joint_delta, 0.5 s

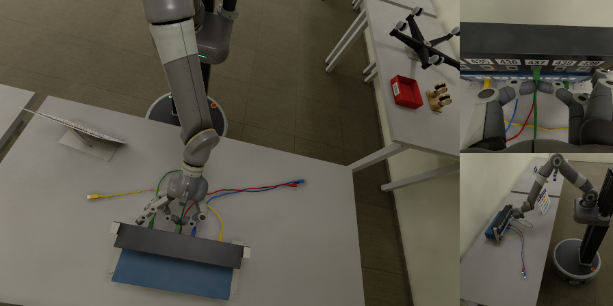R joints -1 44 19 110 61 -36 56, 744 123 141, 72 -7 -69, -10 -100 0, 2, tips 0 -14 157, 30 108 169, 0 11 161, -30 108 169. Torso joints 767. Base. Camera 801 163 820, -42 12 -90, -11 98 18

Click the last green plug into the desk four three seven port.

R501496502510498492511498t500513494i500495502m500477486r500495503 B500500500
